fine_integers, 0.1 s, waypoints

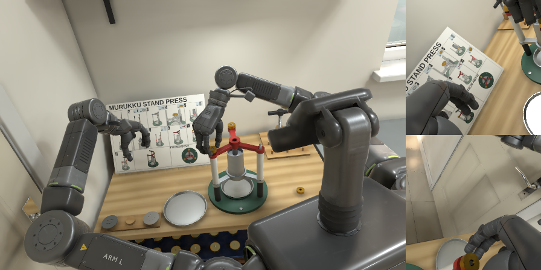R 486 65 251, 0 0 -100, -43 90 0, 26, tips 15 26 124, 24 68 125, 6 67 126, -10 40 66, -22 39 60. L 567 287 271, 0 0 -100, -65 76 0, 59, tips 15 -10 124, 24 -84 125, 7 -84 125, -10 -41 66, -21 -39 60. Base. Camera -173 287 794, 78 -23 -58, -36 -93 -11
48562,6472,25102,6899,-30607,-8,2619,1515,2624,12446,2394,6759,12546,596,6728,12587,-960,4040,6564,-2153,3861,5964,56717,28745,27149,-10880,29468,-36,5948,1502,-964,12408,2389,-8397,12519,655,-8426,12543,-963,-4056,6599,-2147,-3899,5988,0,0,0

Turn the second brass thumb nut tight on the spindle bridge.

48634,6658,24902,14092,-28014,19,2088,1515,3124,12446,2294,6758,12546,596,6628,12487,-971,4017,6535,-2135,3858,5968,56717,28721,27152,-10795,29480,-38,5929,1506,-943,12407,2386,-8416,12519,652,-8446,12546,-965,-4059,6613,-2138,-3885,5998,1,28,7
